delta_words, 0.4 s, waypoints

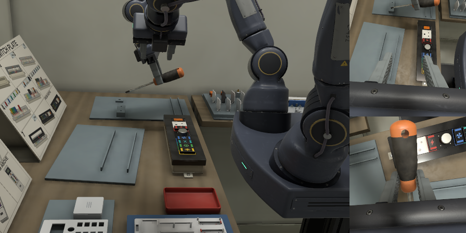R -23 344 1128, 40 92 -3, -6 -1 -100, 27. L -28 197 848, -6 71 71, 100 -1 9, 50. Base. Camera 529, 3 38 92, 100 -7 0

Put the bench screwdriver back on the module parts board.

R down 13 away 54 tipnear 1 ccw 31 tipleft 8 close 27 L right 0 B500500500
